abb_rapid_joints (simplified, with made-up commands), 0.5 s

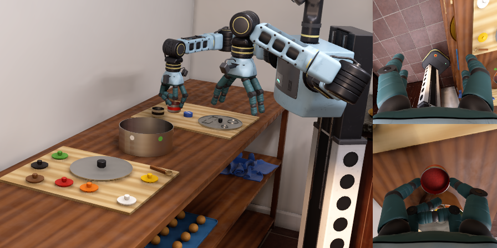R joints 84 72 -87 108 88 -89 -96, 444 -330 911, -1 0 -100, -68 74 0, 48, tips 19 -31 132, 19 33 131, -19 -19 83, -19 6 118. L joints 124 74 -97 107 -72 112 -15, 402 348 1107, -1 0 -100, 63 -78 0, 112, tips 19 66 131, 19 -66 131, -19 -66 131, -19 66 131. Torso joints 664. Base. Camera 898 1820 1536, -22 -93 -30, -97 21 6
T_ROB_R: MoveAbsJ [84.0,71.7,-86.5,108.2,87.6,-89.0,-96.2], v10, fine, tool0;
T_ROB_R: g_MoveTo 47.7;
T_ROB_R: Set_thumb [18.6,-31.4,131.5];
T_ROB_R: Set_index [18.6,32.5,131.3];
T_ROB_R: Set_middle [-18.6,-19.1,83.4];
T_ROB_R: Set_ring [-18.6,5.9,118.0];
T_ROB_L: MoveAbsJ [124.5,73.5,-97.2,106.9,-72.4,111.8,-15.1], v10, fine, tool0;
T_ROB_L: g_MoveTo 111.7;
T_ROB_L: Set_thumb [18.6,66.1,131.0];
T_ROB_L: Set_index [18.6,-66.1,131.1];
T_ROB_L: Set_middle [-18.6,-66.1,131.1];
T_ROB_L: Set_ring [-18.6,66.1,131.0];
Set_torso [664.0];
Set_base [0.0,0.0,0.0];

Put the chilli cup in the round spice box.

T_ROB_R: MoveAbsJ [84.9,46.3,-85.5,87.7,86.6,-90.5,-99.7], v300, fine, tool0;
T_ROB_R: g_MoveTo 33.2;
T_ROB_R: Set_thumb [18.6,-25.2,130.9];
T_ROB_R: Set_index [18.6,21.9,129.8];
T_ROB_R: Set_middle [-18.6,-21.2,85.5];
T_ROB_R: Set_ring [-18.6,9.9,115.5];
T_ROB_L: MoveAbsJ [124.6,73.7,-97.2,107.1,-72.2,111.9,-15.0], v10, fine, tool0;
Set_base [0.0,-0.2,0.0];
